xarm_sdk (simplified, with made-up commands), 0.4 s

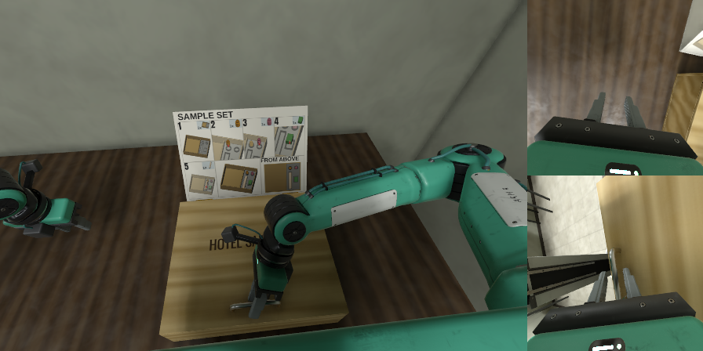R 259 0 138, -45 34 -83, 88 1 -47, 30. L 466 419 169, 25 0 -97, 0 -100 0, 36. Base. Head -6 49. Camera 132 -6 686, 66 -7 -75, -10 -100 0
right.set_servo_cartesian([259.3, 0.0, 138.2, -150.4, -17.4, 80.8])
right.set_gripper_position(231)
left.set_servo_cartesian([465.6, 418.6, 168.5, 180.0, -14.7, 0.0])
left.set_gripper_position(280)
base.move(0.0, 0.0, 0.0)
head.move(-5.7, 48.6)

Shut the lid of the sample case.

right.set_servo_cartesian([282.0, -21.2, 178.3, -150.4, -17.4, 80.8])
right.set_gripper_position(293)
left.set_servo_cartesian([465.5, 418.4, 168.7, 180.0, -14.7, 0.0])
base.move(-0.1, 0.3, 0.0)
